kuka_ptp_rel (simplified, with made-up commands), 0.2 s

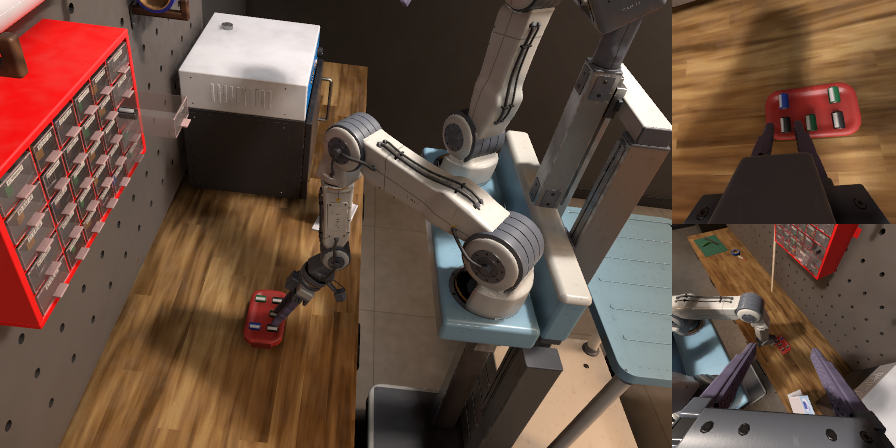R joints 59 -12 90 44 113 83, 508 -261 776, 42 54 -73, 79 -61 -1, 80. L joints -36 75 111 43 -34 -7, 667 14 79, 49 11 -87, 0 -99 -13, 29. Torso joints 960. Camera 581 851 1129, -2 -75 -66, -99 -6 10

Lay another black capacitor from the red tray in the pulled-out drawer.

L: PTP_REL {A1 0.59, A2 3.33, A3 -3.32, A4 -0.54, A5 -0.05, A6 -0.06}
